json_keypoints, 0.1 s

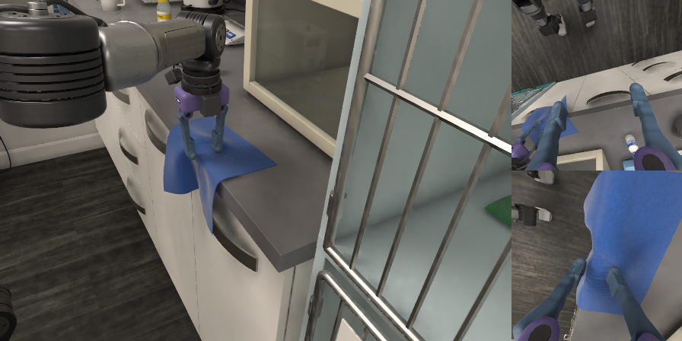R 604 -141 917, 0 0 -100, 100 1 0, 35. L 438 151 1076, 0 0 -100, 0 100 0, 100. Camera 350 -750 1322, 43 70 -57, 87 -49 5
{"right": {"points": [604.3, -141.2, 1037.0, 576.8, -141.4, 916.9, 632.0, -141.0, 917.0]}, "left": {"points": [437.4, 150.9, 1196.4, 437.4, 210.9, 1076.4, 437.7, 90.9, 1076.4]}}

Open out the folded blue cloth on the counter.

{"right": {"points": [628.3, -155.6, 1033.9, 600.7, -155.6, 913.9, 656.3, -155.6, 914.0]}, "left": {"points": [438.0, 150.8, 1196.1, 437.9, 210.7, 1076.1, 438.2, 90.7, 1076.2]}}
